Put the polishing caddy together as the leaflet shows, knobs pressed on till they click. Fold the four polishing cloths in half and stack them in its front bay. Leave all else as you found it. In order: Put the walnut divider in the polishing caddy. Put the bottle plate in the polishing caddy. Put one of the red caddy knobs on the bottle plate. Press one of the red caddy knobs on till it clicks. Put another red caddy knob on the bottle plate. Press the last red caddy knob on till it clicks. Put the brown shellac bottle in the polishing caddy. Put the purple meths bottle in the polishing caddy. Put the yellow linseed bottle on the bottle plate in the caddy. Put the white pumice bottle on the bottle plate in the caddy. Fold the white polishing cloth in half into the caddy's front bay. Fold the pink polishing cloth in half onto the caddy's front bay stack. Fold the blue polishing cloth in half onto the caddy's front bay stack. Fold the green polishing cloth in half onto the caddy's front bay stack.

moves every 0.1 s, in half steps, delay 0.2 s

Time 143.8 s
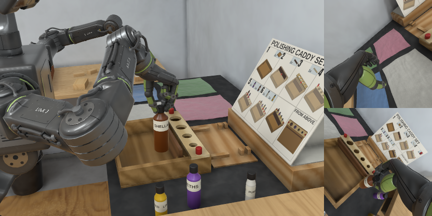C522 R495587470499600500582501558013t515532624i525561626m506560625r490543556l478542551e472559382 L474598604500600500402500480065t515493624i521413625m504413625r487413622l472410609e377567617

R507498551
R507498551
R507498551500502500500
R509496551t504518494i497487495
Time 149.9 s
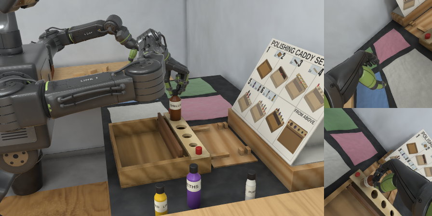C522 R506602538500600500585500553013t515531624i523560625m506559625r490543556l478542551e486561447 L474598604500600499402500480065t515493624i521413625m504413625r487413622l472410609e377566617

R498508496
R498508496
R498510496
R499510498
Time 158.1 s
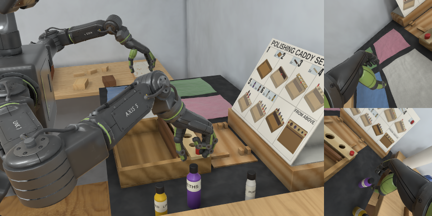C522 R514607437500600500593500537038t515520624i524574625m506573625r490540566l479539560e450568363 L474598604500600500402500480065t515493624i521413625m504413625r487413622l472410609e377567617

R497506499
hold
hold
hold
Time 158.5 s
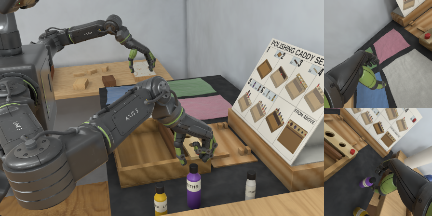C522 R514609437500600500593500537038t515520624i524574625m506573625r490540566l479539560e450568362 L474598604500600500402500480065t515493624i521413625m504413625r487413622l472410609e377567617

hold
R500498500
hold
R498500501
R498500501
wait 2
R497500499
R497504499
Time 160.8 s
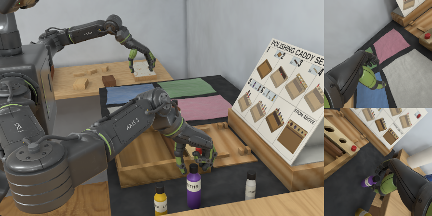C522 R514616437500600500593500537038t515521624i524573625m506573625r490540566l479539560e450570362 L474598604500600500402500480065t515493624i521413625m504413625r487413622l472410609e377567617

Rt500504500i500494500m500496500
Rt500504500i500495500m500496500
Rt500504500i500494500m500496500
Rt500504500i500494500m500496500
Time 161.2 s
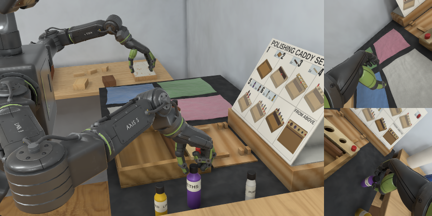C522 R514616437500600500593500537025t515527624i524566626m506568625r490540566l479539560e450570362 L474598604500600500402500480065t515493624i521413625m504413625r487413622l472410609e377567617

Rt500504500i500494500m500496500
Rt500499500i500499499m500496500
Ri500500499m500496500
Rm500496500
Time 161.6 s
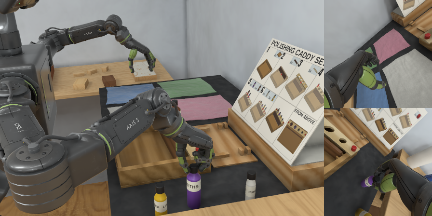C522 R514616437500600500593500537017t515530625i524561626m506563625r490540566l479539560e450570362 L474598604500600500402500480065t515493624i521413625m504413625r487413622l472410609e377567617

Rm500498500
Rt501509498i499497499m500498499r500500499l500500499
Rt501514497i499495499m500497498r500500497l500500497
Rt500511497i499496499l501500497
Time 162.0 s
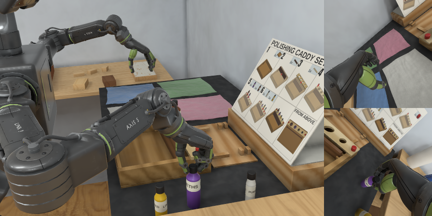C522 R514616437500600500593500537018t515528625i524561625m506560625r490540566l479539560e450570362 L474598604500600500402500480065t515493624i521413625m504413625r487413622l472410609e377567617

Rt500510497i499495498m499496498r500500497
Rt501512497i499493498m499494498r500500497l501501498
Rm499494497l500500498
Rt501513496r500500497l500500498
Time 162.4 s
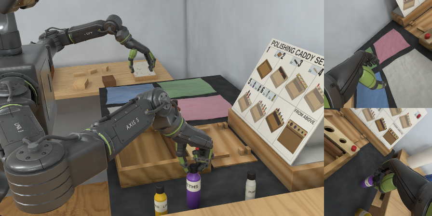C522 R514616437500600500593500537015t515531624i524561625m506560625r490540563l479539557e450570362 L474598604500600500402500480065t515493624i521413625m504413625r487413622l472410609e377567617

R497496499r500500497l500500498
R497492499l500501498
R498484501r500501498l500501498
R498478501
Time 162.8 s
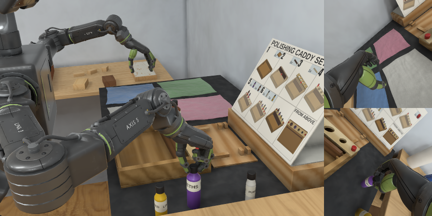C522 R514616437500600500593500537014t515531624i524561625m505560625r490540559l479540554e450570362 L474598604500600500402500480065t515493624i521413625m504413625r487413622l472410609e377567617

R498472501
R499468498i499492497m500493497r499501498l500501499
R499462498t501515495i498491497
R498456501t501517495m500492497r500501499l500501499
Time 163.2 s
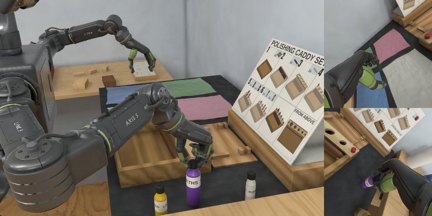C522 R514611437500600500593500537014t515531624i524561625m505560625r490541558l479541552e450569362 L474598604500600500402500480065t515493624i521413625m504413625r487413622l472410609e377567617

R498450501t501518494i498491497r500502499
R497448499
R498444501m500491496
R498444505e513482510
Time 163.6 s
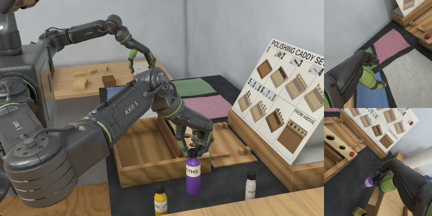C522 R514602437500600500593500537014t514532624i523560625m506560625r490543556l478542551e451566363 L474598604500600500402500480065t515493624i521413625m504413625r487413622l472410609e377567617

R496450517e519480514
R496462532e528482520
R497476545500498500500
R499488553
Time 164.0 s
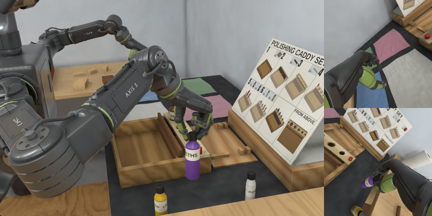C522 R513591439500600500593500537014t514532624i524560625m506560625r490543556l478542551e455563366 L474598604500600500402500480065t515493624i521413625m504413625r487413622l472410609e377567617

R497496554
R495498554500498500500
R495498554
R497498554
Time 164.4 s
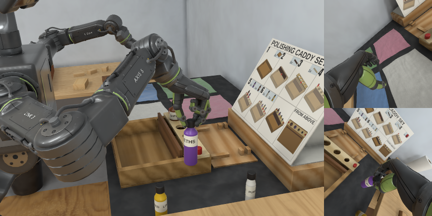C522 R513589451500600500592500538014t514532624i524560625m506560625r490543556l478542551e464561373 L474598604500600500402500480065t515493624i521413625m504413625r487413622l472410609e377567617

R497498554502498499500
R497498554e529486538
R496498552500498500500
R494496553
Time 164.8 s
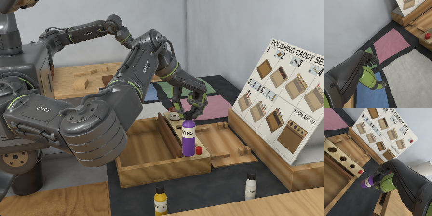C522 R513589463500600500592500539014t514532624i524560625m506560625r490543556l478542551e471559381 L474598604500600500402500480065t515493624i521413625m504413625r487413622l472410609e377567617

R496496552
R497498554502498499500
R497498554
R496498552500498500500
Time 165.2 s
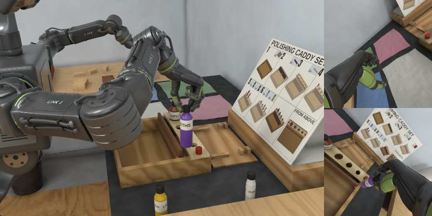C522 R512589474500600500592500540014t514532624i524560625m506560625r490543556l478542551e477557391 L474598604500600500402500480065t515493624i521413625m504413625r487413622l472410609e377567617

R496498552
R496498552500498500500
R496498552
R496498552502498499500
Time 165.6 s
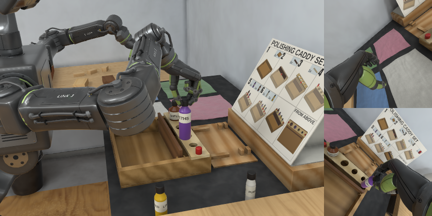C522 R512589486500600500591500541014t514532624i524560625m506560625r490543556l478542551e482556402 L474598604500600500402500480065t515493624i521413625m504413625r487413622l472410609e377567617

R496498552i498490496
R496498552e512490549
R496496552499498498500e510488550
R496496552e509490551
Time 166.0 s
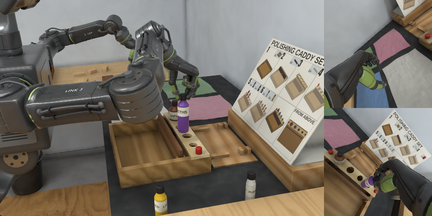C522 R511590498500600500591500542013t514532624i523560625m506560625r490543556l478542551e485555412 L474598604500600500402500480065t515493624i521413625m504413625r487413622l472410609e377567617

R495498550500498500500
R496496547
R497496543502498499500
R497498538
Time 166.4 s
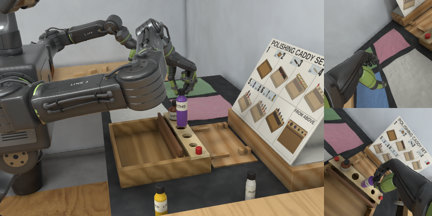C522 R510589510500600499590500544013t514532624i523560625m506560625r490543556l478542551e487554423 L474598604500600500402500480065t515493624i521413625m504413625r487413622l472410609e377567617

R497504534
R498510527
R497516519500498500500
R497518508
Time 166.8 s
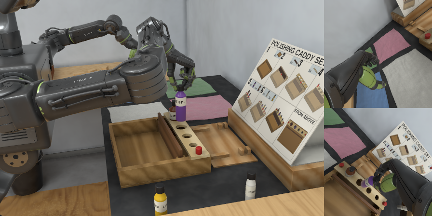C522 R510590518501600500590500544013t514532624i523560625m506560625r490543556l478542551e487554431 L474598604500600500402500480065t515493624i521413625m504413625r487413622l472410609e377567617

R498518501
R499516498
R498512496
R498508496
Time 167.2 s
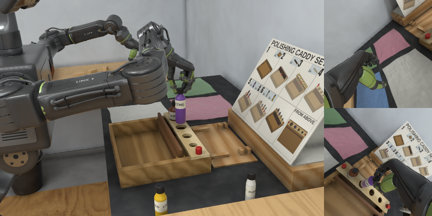C522 R510594520500600500589500545013t514532624i523560625m506560625r490543556l478542551e488557432 L474598604500600500402500480065t515493624i521413625m504413625r487413622l472410609e377567617

R499504498
hold
hold
hold
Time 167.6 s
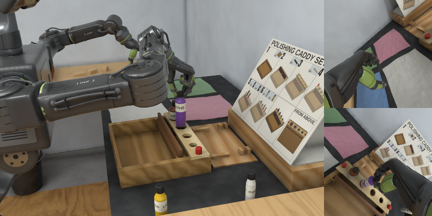C522 R510597520500600500589500545013t514532624i523560625m506560625r490543556l478542551e488558432 L474598604500600500402500480065t515493624i521413625m504413625r487413622l472410609e377567617

R497498497
hold
Rt500517495
R499498498
R499500498
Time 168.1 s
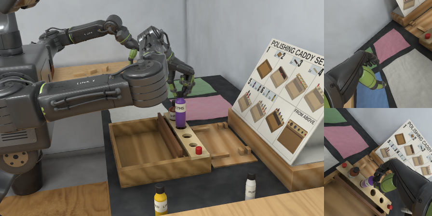C522 R510597520500600500589500545014t514531624i523560625m506560625r490543556l478542551e488558432 L474598604500600500402500480065t515493624i521413625m504413625r487413622l472410609e377567617

R497502499
R497504499
R497504499
R498502496
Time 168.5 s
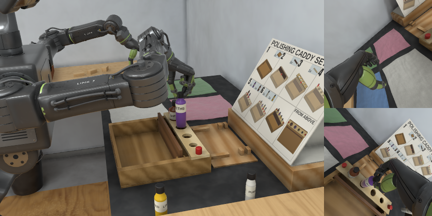C522 R510597521500600500589500545014t513531624i523560625m506560625r490543556l478542551e488558432 L474598604500600500402500480065t515493624i521413625m504413625r487413622l472410609e377567617

R498502496t502518494
R498504496
R499504498
R499504498
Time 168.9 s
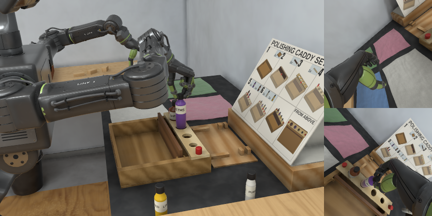C522 R510599521500600500589500545014t513531624i523560625m506560625r490543556l478542551e488559432 L474598604500600500402500480065t515493624i521413625m504413625r487413622l472410609e377567617

R497506499
R497508497
R498508496e500500500
R498508496e500500500
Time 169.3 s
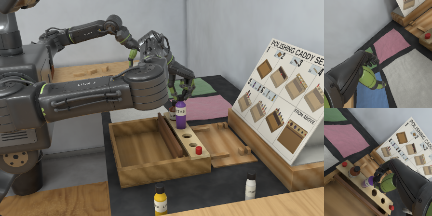C522 R510600521500600500589500545014t513531624i523560625m506560625r490543556l478542551e488560432 L474598604500600500402500480065t515493624i521413625m504413625r487413622l472410609e377567617

R499508498e500500500
R499510498e501508502
R498510496e501508502
R497510497
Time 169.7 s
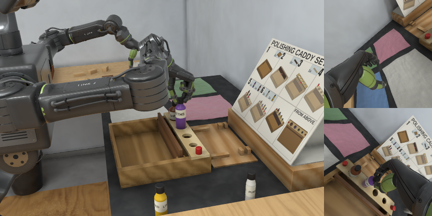C522 R510603521500600500589500545014t513531624i523560625m506560625r490543556l478542551e488560432 L474598604500600500402500480065t515493624i521413625m504413625r487413622l472410609e377567617

R498508496
R499508498
R499508498
R499508498t503518494
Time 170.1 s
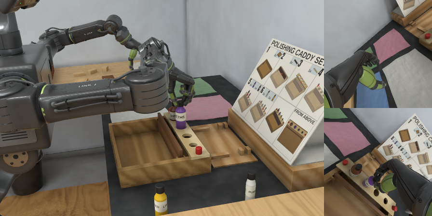C522 R510606521500600500589500545014t513531624i523560625m506560625r490543556l478542551e488562431 L474598604500600499402500480065t515493624i521413625m504413625r487413622l472410609e377567617

R498510496
R498510496
R497508499
R497508499
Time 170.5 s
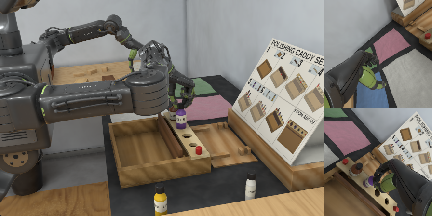C522 R510608521500600500589500545014t514531624i523560625m506560625r490543556l478542551e488563431 L474598604500600499402500480065t515493624i521413625m504413625r487413622l472410609e377567617

R499508498
R498508496
R498508496
R498508496
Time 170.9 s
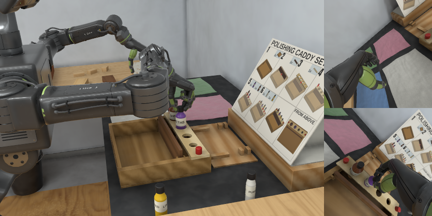C522 R510610521500600500589500545014t514531624i523560625m506560625r490543556l478542551e488565431 L474598604500600499402500480065t515493624i521413625m504413625r487413622l472410609e377567617

R499508498
R499506498
R499504498
R498502496
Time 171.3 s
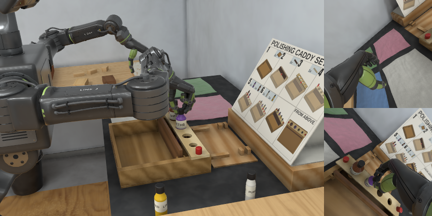C522 R510613521500600500589500545014t514531624i523560625m506560625r490543556l478542551e488566431 L474598604500600500402500480065t515493624i521413625m504413625r487413622l472410609e377567617

R498502496
hold
R499500498
R499502498
